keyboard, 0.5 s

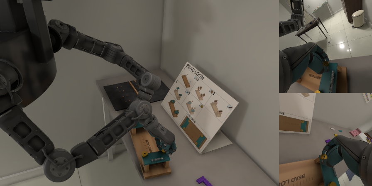R 111 768 706, 1 100 0, 92 -1 -40, 18, tips 16 30 124, 25 63 126, 6 64 125, -11 43 55. L -26 771 883, -1 100 1, 67 0 74, 18, tips 13 -30 124, 24 -60 125, 7 -66 125, -10 -43 55. Base. Camera 866, 0 56 83, 100 0 0

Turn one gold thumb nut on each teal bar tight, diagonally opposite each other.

R> z18 thumb -1 -21 4 index 2 18 2 middle 1 12 1 ring 1 -1 5 L> z18 thumb 1 17 2 index 1 -14 0 middle 0 -12 2 ring 0 1 5
